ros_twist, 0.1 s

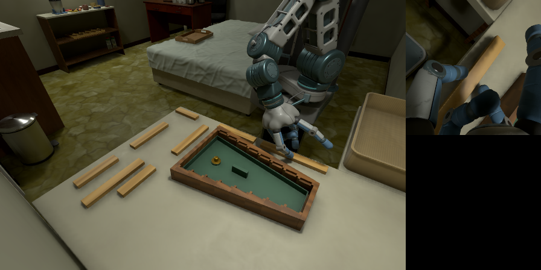R 400 196 35, -3 54 -84, 100 6 0, 30, tips 0 -25 157, 107 0 151, 0 24 158, 23 0 98. Base. Camera 973 308 507, -59 -51 -63, -64 76 -1

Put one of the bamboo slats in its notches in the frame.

twist: {linear: {x: -0.001, y: 0.004, z: -0.048}, angular: {x: 0.00, y: 0.00, z: 0.00}}
gripper: {position: 0.030}
thumb: {thumb_x: 0.000, thumb_y: 0.000, thumb_z: 0.000}
index: {index_x: 0.000, index_y: 0.000, index_z: 0.000}
middle: {middle_x: 0.000, middle_y: 0.000, middle_z: 0.000}
ring: {ring_x: 0.000, ring_y: 0.000, ring_z: 0.000}
cmd_vel: {linear: {x: 0.000, y: 0.000}, angular: {z: 0.00}}
